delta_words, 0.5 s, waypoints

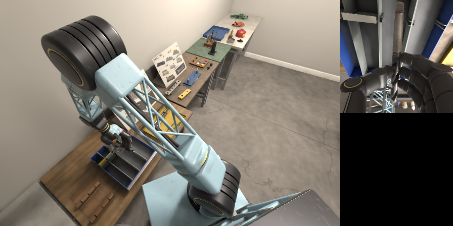R -279 800 386, 34 93 -12, 48 -6 88, 9, tips 0 -18 175, 30 15 178, 0 15 178, -30 14 177. Camera 942, 0 78 63, 100 0 0

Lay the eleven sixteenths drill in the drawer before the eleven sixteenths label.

R left 6 near 8 cw 2 tipright 1 close 9t500525488i500487495m500486494r500487495
